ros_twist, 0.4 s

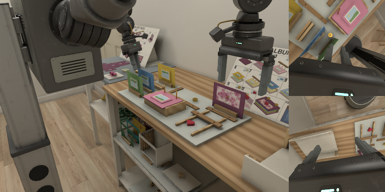R 380 -479 287, 0 0 -100, 0 100 0, 110. L 430 135 178, 6 -30 -95, -87 -48 9, 24. Base. Camera -115 -812 512, 47 78 -41, 84 -54 -5

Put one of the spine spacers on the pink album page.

right_twist: {linear: {x: 0.000, y: 0.000, z: 0.000}, angular: {x: 0.00, y: 0.00, z: 0.00}}
right_gripper: {position: 0.110}
left_twist: {linear: {x: 0.012, y: 0.100, z: -0.017}, angular: {x: 0.91, y: -0.02, z: -1.00}}
left_gripper: {position: 0.024}
cmd_vel: {linear: {x: 0.000, y: 0.000}, angular: {z: 0.000}}
